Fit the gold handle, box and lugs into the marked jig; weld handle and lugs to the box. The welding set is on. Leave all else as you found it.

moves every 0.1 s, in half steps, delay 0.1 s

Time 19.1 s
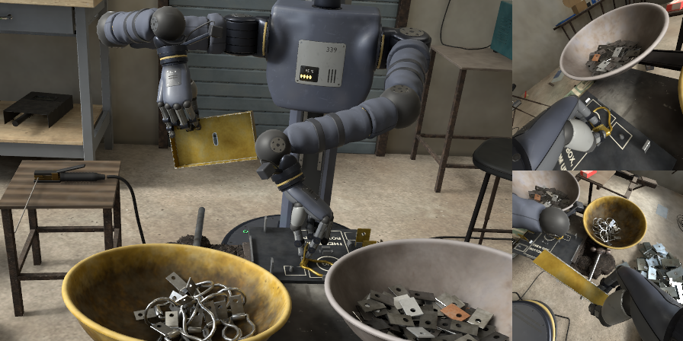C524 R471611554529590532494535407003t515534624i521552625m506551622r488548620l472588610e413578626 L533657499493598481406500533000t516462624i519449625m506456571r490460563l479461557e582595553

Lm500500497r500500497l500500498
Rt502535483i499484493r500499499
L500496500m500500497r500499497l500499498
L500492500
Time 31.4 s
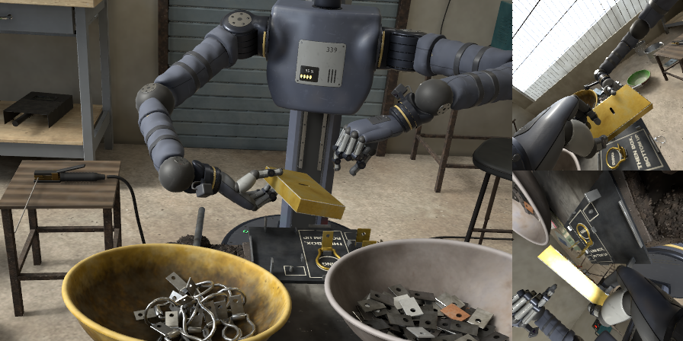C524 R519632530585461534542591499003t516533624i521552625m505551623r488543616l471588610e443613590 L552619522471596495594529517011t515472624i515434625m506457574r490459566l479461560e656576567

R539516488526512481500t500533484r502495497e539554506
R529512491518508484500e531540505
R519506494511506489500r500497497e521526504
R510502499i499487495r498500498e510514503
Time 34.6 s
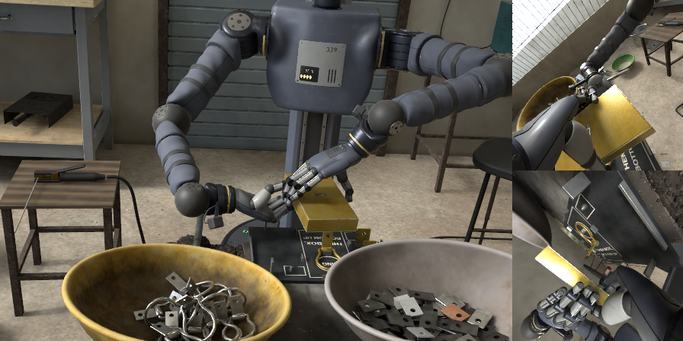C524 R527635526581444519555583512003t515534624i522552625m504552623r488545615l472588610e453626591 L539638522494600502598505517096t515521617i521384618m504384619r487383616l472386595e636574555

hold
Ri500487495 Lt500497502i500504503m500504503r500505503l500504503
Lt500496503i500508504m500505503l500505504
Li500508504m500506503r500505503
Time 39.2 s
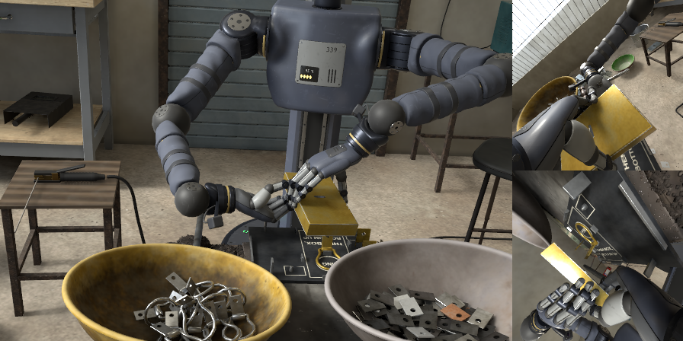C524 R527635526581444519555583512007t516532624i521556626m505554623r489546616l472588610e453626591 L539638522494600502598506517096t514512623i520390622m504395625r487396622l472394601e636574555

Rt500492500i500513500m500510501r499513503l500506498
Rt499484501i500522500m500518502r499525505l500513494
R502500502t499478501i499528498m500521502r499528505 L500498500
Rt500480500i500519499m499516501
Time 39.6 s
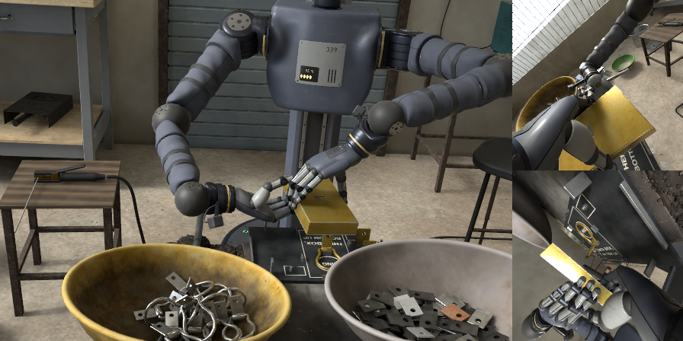C524 R527634526581444519555583512036t515520625i521574626m505569625r488566620l472597606e453626591 L539638522494600502598505517096t515511623i521391622m504395626r487396622l472395601e636574555

Rt500490499i500508500m499512500r500513500l499506497
Rt500499500i501500501r500508500
Rt500502500m500504500
hold
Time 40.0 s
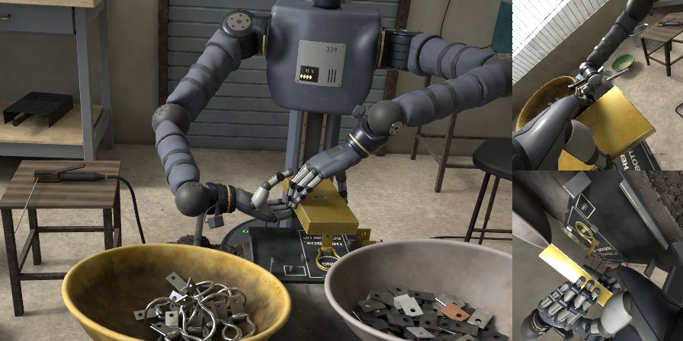C524 R527635526581444519555583512063t515507624i521586625m504584625r488584622l472604602e453626591 L539638522494600502598505517096t515511623i521391622m504395626r487396622l472395601e636574555

Rr500501500l500499501
Rl501497502
Rl501496502
Rl501495502
Rl500496502 Lt498464503
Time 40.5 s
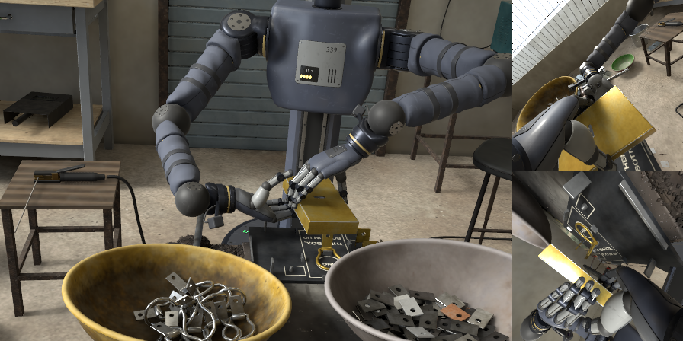C524 R527635526581444519555583512062t515508624i521586626m504585625r488585622l473599605e453626591 L539638522494600502598505517096t515511623i521391622m504395626r487396622l472395601e636574555

Rl499497501
Rl499497501
R498500500l500497501
Rl500498501
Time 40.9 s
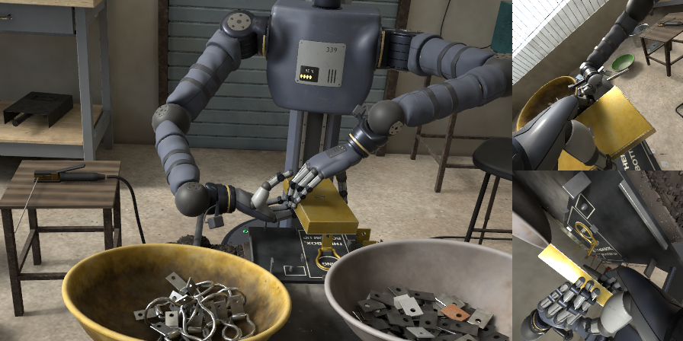C524 R527635526581444519555583512062t515508624i521586626m504585625r488585622l473590609e453626591 L539638522494600502598505517096t514511623i521391622m504395626r487395622l472395601e636574555

R496502498l499501500
R492504499
R490506499
R488508497
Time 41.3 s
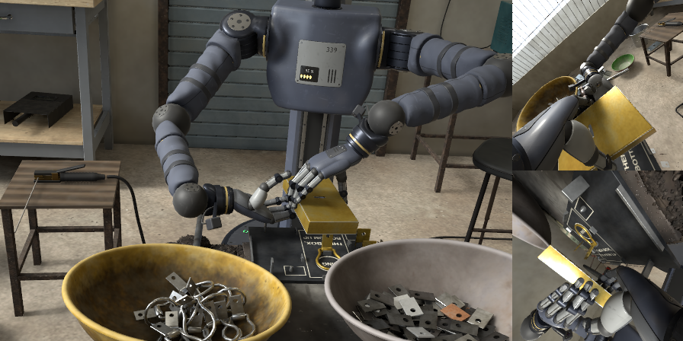C524 R526635526581444519555583512062t515508624i521586626m504585625r488585622l472591609e453626591 L539638522494600502598505517096t514511623i521391622m504395626r487395622l472395601e636574555

R488512497
R486514498
R477512497
R467510496 L500500500
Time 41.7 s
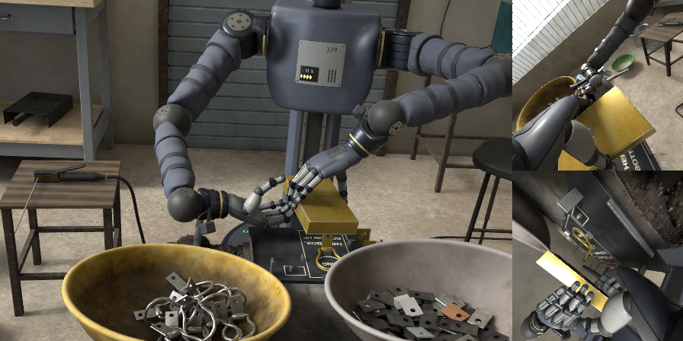C524 R523638525581444519555583512062t515508624i521586626m504585625r488585622l472591609e454626591 L539638522494600502598505517096t514511623i521391622m504395626r487395622l472395601e636574555

R453506495 L504506498498504498500
R445500496r500502500 L509512493495508494500
R449494498 L513518490495510493500i500517504m501514501r501510502
R464488498r500502500 L517522488493514491500
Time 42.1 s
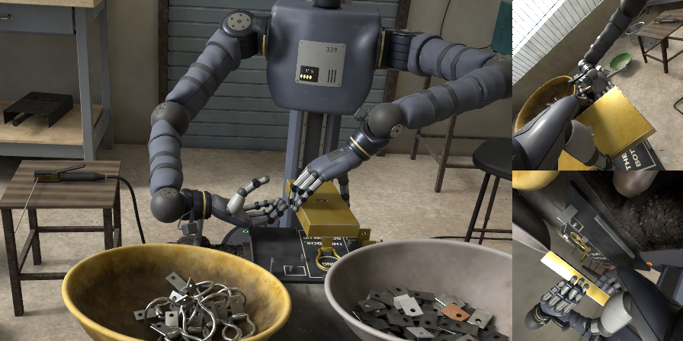C524 R514638524581444519554583512062t515508624i521586626m504585625r488585622l472591609e452624591 L541640521497600500599503513096t514511623i521391622m504395626r487395622l472395601e636575555

R480490498 L521526488491516491500
Rr500500499 L519528488491514493500
R498500500r500499500 L515528490493510495500t500465504
L509526493496506496500
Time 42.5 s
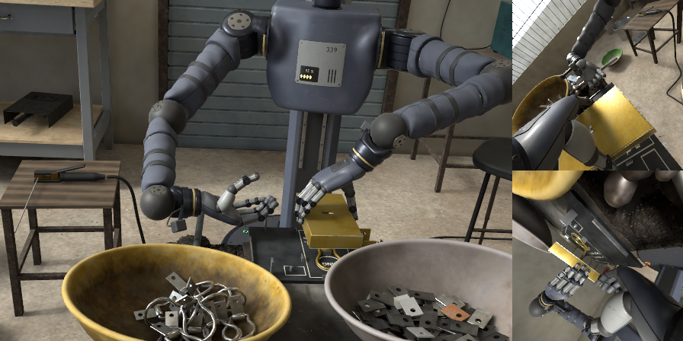C524 R510637524581444519554583512062t515508624i521586626m504585625r488586621l472591609e451623591 L545646518502600495600498503096t514511623i521392622m504395626r487396622l472395601e636578555

L506520497
L502514500
L502506500
L500502500
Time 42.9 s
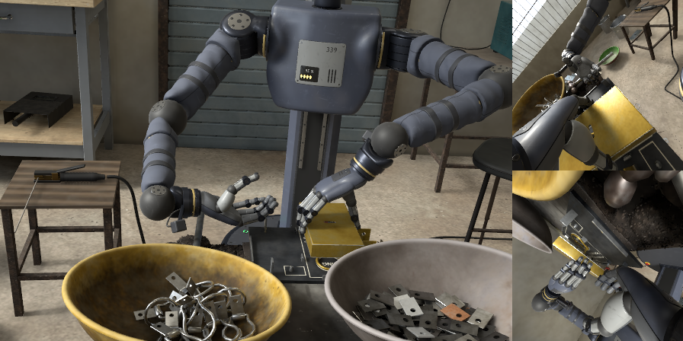C524 R510637524581444519555583512062t515508624i521586626m504585625r488586622l472591609e451623591 L546651518503600494600497501096t514512623i521393622m504395626r487396622l472395601e635581555

Le500494498
hold
hold
hold
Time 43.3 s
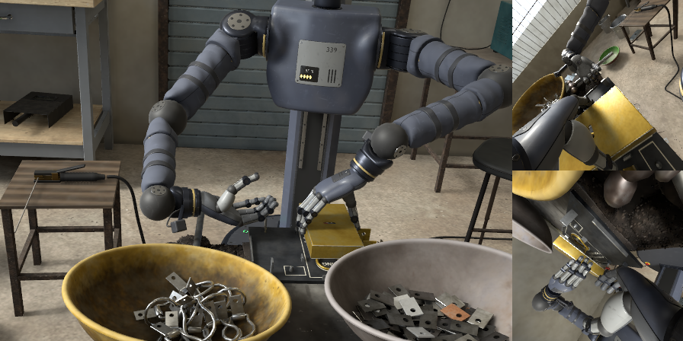C524 R510637524581444519555583512062t515508624i521586626m504585625r488586622l472591609e451623591 L546651518503600494600497501096t514512623i521393622m504395626r487396622l472395601e635580555

hold
hold
L500496500
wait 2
Lt499465504i499515504
L500500500
L500504500502500500500
L500510500504502502500
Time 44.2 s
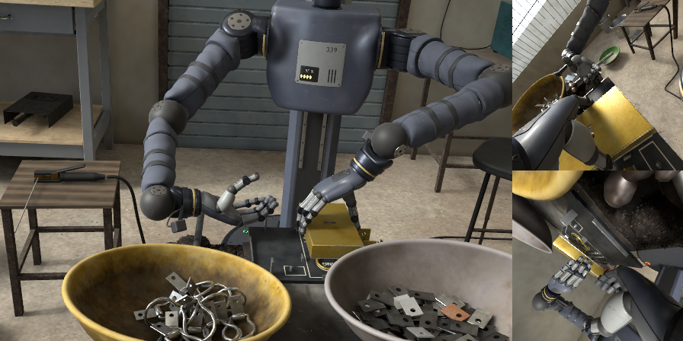C524 R510637524581444519555583512062t515508624i521586626m504585625r488586622l472591609e451623591 L546651517503600494600497501096t514512623i520392622m504395626r487396622l472395601e635580555

L500512500504502502500
L500512500504500502500
R500498502 L500510498
L500512500
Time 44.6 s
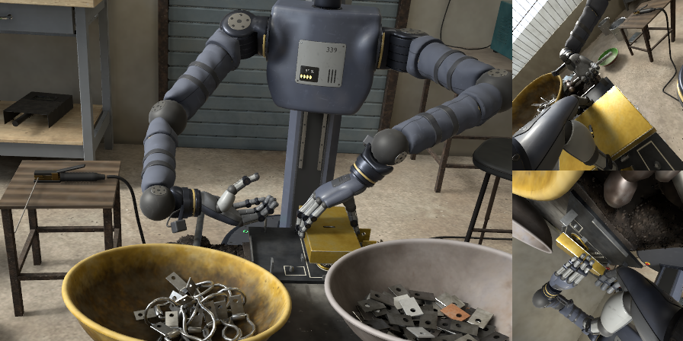C524 R510637524581444519555583512062t515508624i521586626m504585625r488586622l472591609e451623591 L546653517502600497600497500096t514512623i520392622m504395626r487396622l472395601e634583555

L500510500
R500500500 L500508500
L500504500
hold
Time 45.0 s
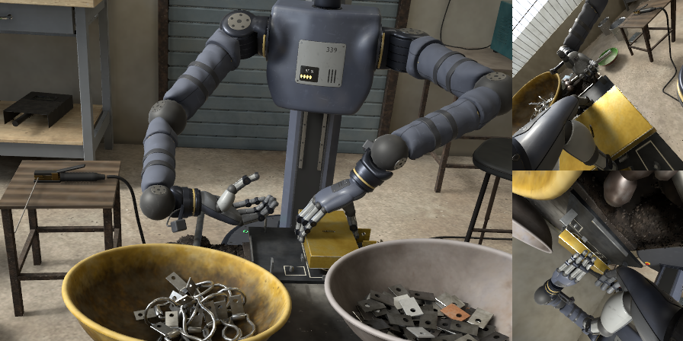C524 R510637524581444519555583512062t515508624i521586626m504585625r488586622l472591609e451623591 L546656517502600497600498500096t514512623i520392622m504395626r487396622l472395601e634585554

hold
R496490500498500500500 L500500500
R490480499494498501500 L500500496
R485474496485494506500 L499500494
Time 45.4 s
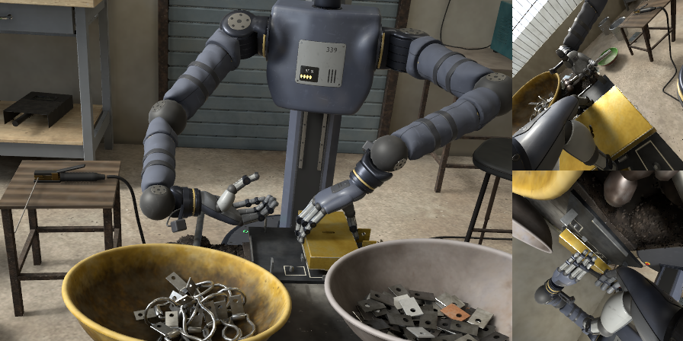C524 R509636524581444519555583511062t515508624i521586626m504585625r488586622l472591609e451623591 L546656517502600497600498500096t514512623i520392622m504395626r487396622l472395601e634585554

R485476494475490509500 L499502492500502500500
R489482491463484512500 L499506494
R493490491457482515500 L500508496
R495494491454480517500 L500508498t499466504i500514504r500510502
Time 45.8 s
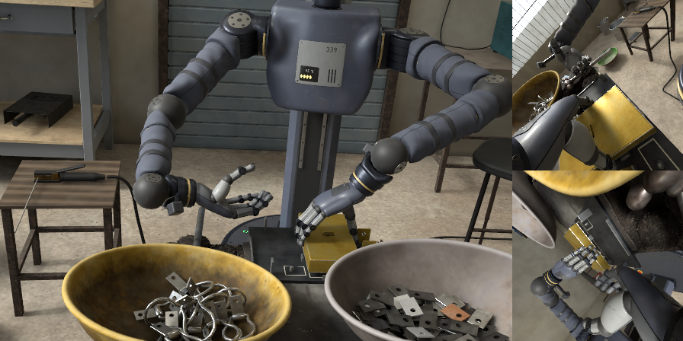C524 R506632524582454534549587500062t515508624i521586626m504585625r488585622l472591609e451618587 L546657516502600497600498499096t514512623i520392622m504395626r487396622l472395601e633586554

R497496492454480517500 L500508500
R497494492453480515500e507460477 L500508502
R497494492453480515500 L500506502
R495492493453480515500
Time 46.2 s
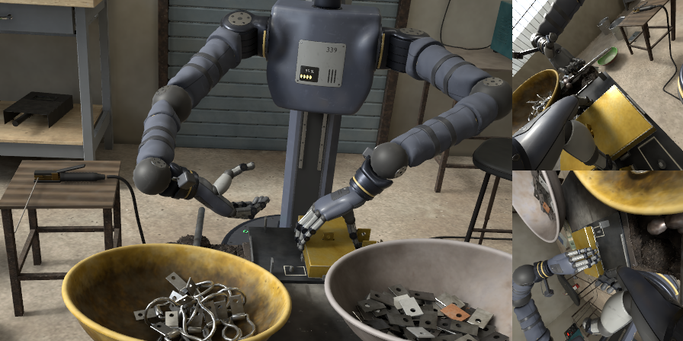C524 R506632522579480558540588476062t515508624i521586626m504585625r488585622l472591609e455609581 L546659515502600497600498499096t514512623i520392622m504395626r487396622l472395601e632587554

R497492494453480515500
R498492496454482517500
R498492496454482517500
R498494496455482515500
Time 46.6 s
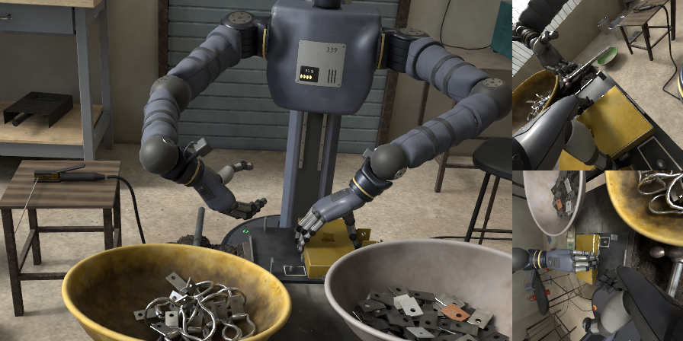C524 R504632521570512570535580452062t515508624i521586626m504585625r488585622l472591609e453604579 L546660515502600497600498499096t514512623i520392622m503395626r487396622l472395601e632588554

R498492496455480515500
R498492498453480515500
R498494498453482515500e470484516
R498494498455482515500
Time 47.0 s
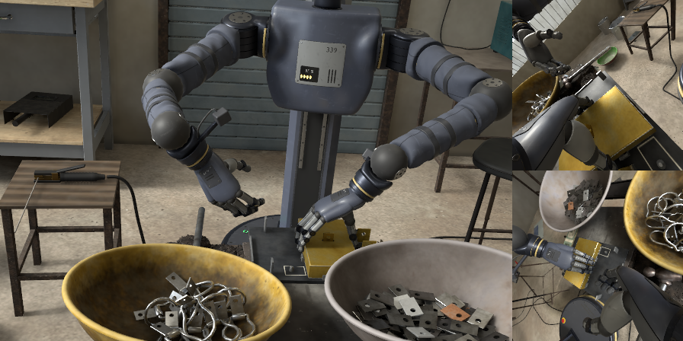C524 R503632521556544570535564432062t515508624i521586626m504585625r488585622l472591609e449601581 L546660515502600497600498499096t514512623i520392622m503395626r487396622l472395601e632588554

R498494500459484515500
R498496502471488511500
R498498502481492506500 Lt498467504i500514504m501515502r502510502
R500498500490496503500
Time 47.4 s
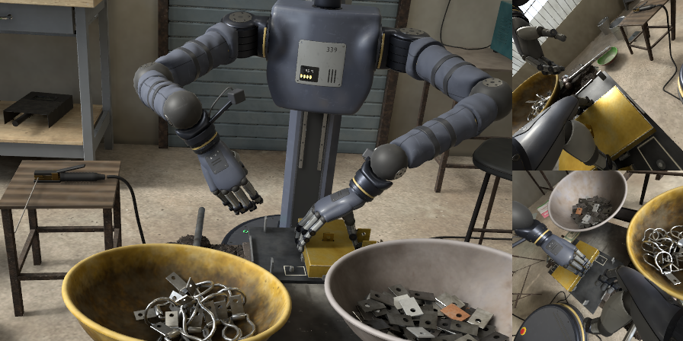C524 R502632520543568560538547420062t515508624i521586626m504585625r488585622l472591609e443598584 L546660515502600497600498499096t514512623i520392622m503395626r487396622l472395601e632588554

hold
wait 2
Lt499475504i500510503m501511501r501508502
Lt500492502i500503501m500504500r500503501
Lt500501500i500499500m500499500r500499500l500499499
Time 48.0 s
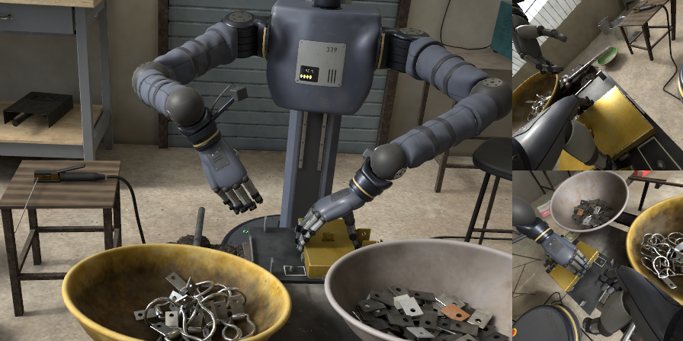C524 R502632520541571558539544419062t515508624i521586626m504585625r488585622l472591609e442598585 L546660515502600497600498499096t514512623i520392622m503395626r487396622l472395601e632588554

Lt500502500i500498499m500498499r500498499l500498498
Lt500502499i500497498m500497498r500496498l500496497
Lt500502499i500497497m500496497r500496498l500495497
L500500500t501508496i500493495m500493496r500493496l500494496
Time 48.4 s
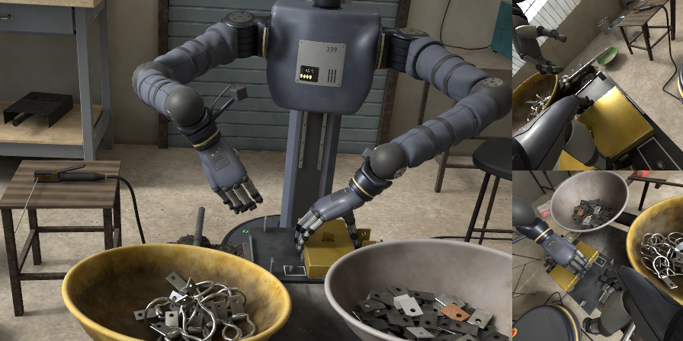C524 R502632520541571558539544419062t515508624i521586626m504585625r488585622l472591609e443598585 L546660515502600497600498499096t514515622i520389621m503393625r487394622l472393600e632588554

Lt501506497i501496498r501494497l500498499
Lt501503498i501499500m501497498
Lt501499500i501503503
Li500503502
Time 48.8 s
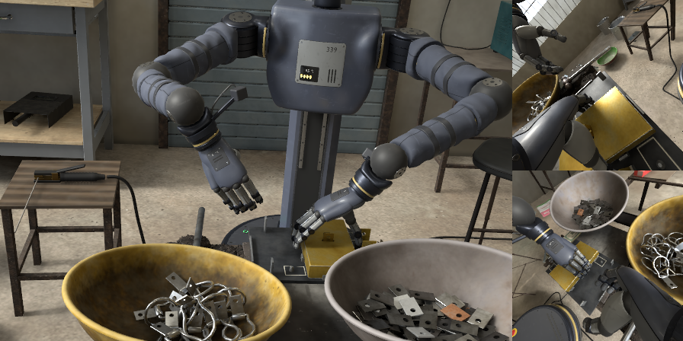C524 R502632520541571558539544419062t515508624i521586626m504585625r488585622l472591609e443598585 L546660515502600497600498499096t515521619i521384618m503386621r487386618l472388597e632588554

hold
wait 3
L500502500
hold
hold
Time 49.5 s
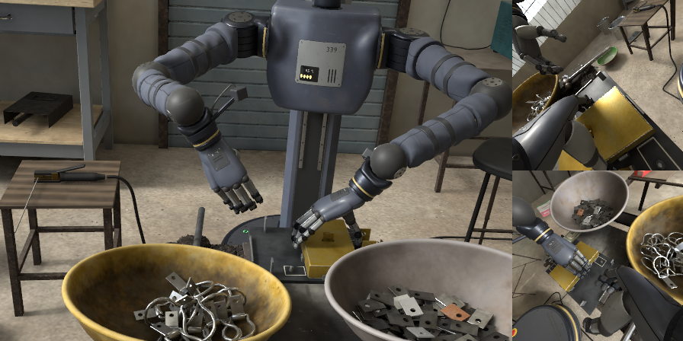C524 R502632520541571558539544419062t515508624i521586626m504585625r488585622l472591609e443598585 L546660515502600497600498499096t515520619i521387620m504386621r488386618l472388597e632588554

hold
Rt500499500i500501500m500499500l500501500
Rt500495501i498506501m500489498r500494499l499500500
Rt500488500i496513500m501467479r500472489l502481501
Rt500484499i495516498m502462461r501460469l507456487
Rt500485498i496513497m501476457r502467454l507451461
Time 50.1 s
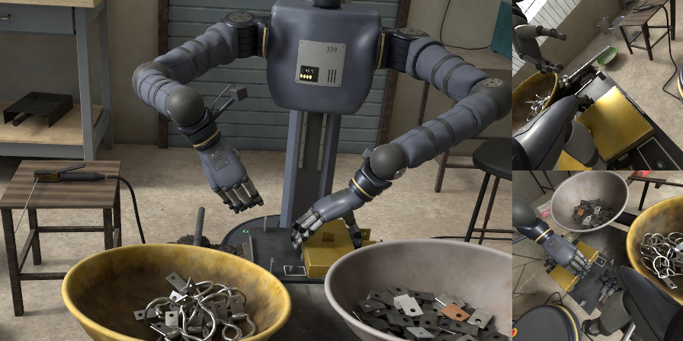C524 R502632520541571558539544419063t515502625i519593626m505568619r488574619l472585610e443598585 L546660515502600497600498499096t515520619i521387620m504386621r488386618l472388597e632588554

Ri498507498m501492473r501484459l502474455
Rl500494471
Rm500499496r501500493l500502487
Rr501500498
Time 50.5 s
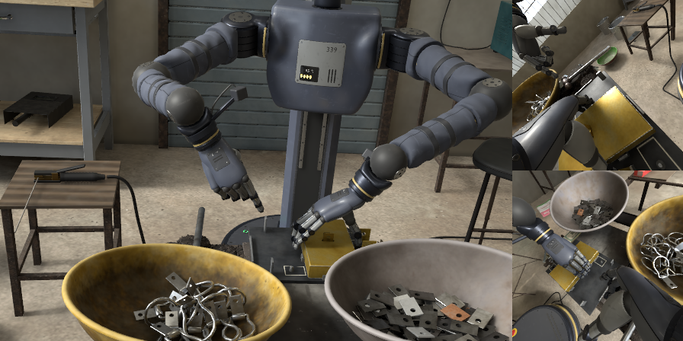C524 R502632520541571558539544419072t515488623i516606623m506544576r489540568l478538566e443598585 L546660515502600497600498499096t515520619i521387620m504386621r488386618l472388597e632588554

hold
Rr500500499l501500498
Rl501500499
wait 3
Rt500508502i499486502 L500492500
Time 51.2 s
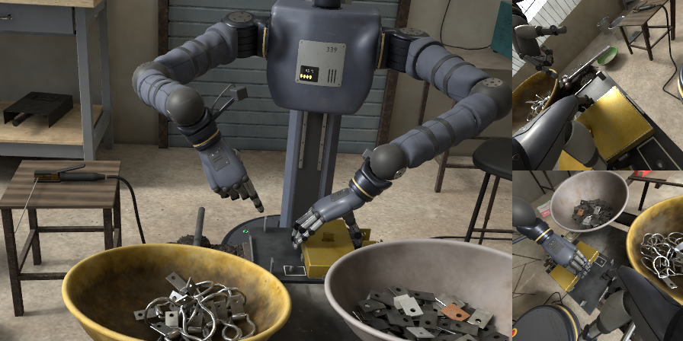C524 R502632520541571558539544419072t515487623i516606623m506543574r490540566l479539560e443598585 L546660515502600497600498499096t515520619i521387620m504386621r488386618l472388597e632588554

Rt500512502i499482502 L500484500e502486500
Rt500512501i500485501 L500472500e506478501
R500500500498498500500t500511500i500488500 L500462502e506476501
R508500501494496501500t500509500i500489500 L504450504498500500500e515470504
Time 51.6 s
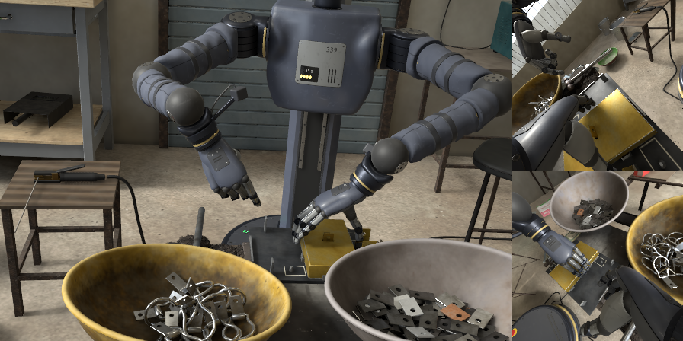C524 R502632520541571558539544419050t515500625i515587625m506543574r490540566l479539560e443598585 L546656515502600497600498499096t515520619i521387620m504386621r488386618l472388597e633585554

R518500500488492503500t500510500i500488500 L513442505494500501500
R530500501479484506500t500510500i500495500 L532444513486500500500
R544498501471476509500t500509500i500495500 L550444518478500500500
R555500502465472512500t500509500e509494493 L569452526472498499500
